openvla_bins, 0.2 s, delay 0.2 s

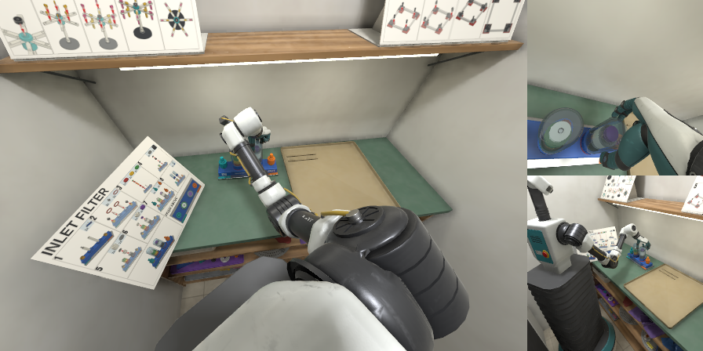R -31 -125 770, -1 64 77, 30 -73 61, 64, tips 15 7 124, 24 86 126, 6 86 125, -10 40 63, -22 39 57. Base. Head -38 50. Camera 669, 1 -63 -77

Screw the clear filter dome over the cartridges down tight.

128 128 128 129 75 64 171 128 128 128 128 128 128 128 128 128 128 128 128 128 128 128 128 128 128 128 128
